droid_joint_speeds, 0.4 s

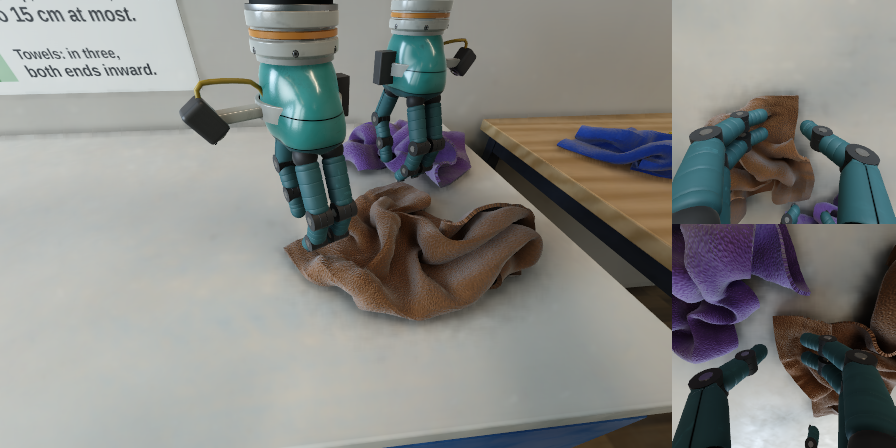R joints 83 41 -75 77 86 -82 -146, 528 -128 876, -1 0 -100, -95 -32 1, 36, tips 0 -27 145, 12 26 147, -12 27 146. L joints 92 31 -87 94 -92 75 107, 415 -1 872, 0 1 -100, 91 42 0, 35, tips 0 27 145, 12 -26 146, -12 -26 146. Torso joints 485. Base. Head -6 40. Camera 193 -9 1051, 76 -8 -64, -10 -100 0

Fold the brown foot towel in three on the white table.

[-0.08, -0.05, -0.03, -0.07, -0.06, 0.08, -0.03, 0.70, 0.000, 0.000, 0.000, 0.000, 0.000, 0.000, 0.000, 0.000, 0.000, -0.08, -0.05, -0.05, -0.05, -0.08, -0.06, -0.01, 0.70, 0.000, 0.000, 0.000, 0.000, 0.000, 0.000, 0.000, 0.000, 0.000, 0.000, 0.000, 0.000, 0.000, 0.00, 0.00]
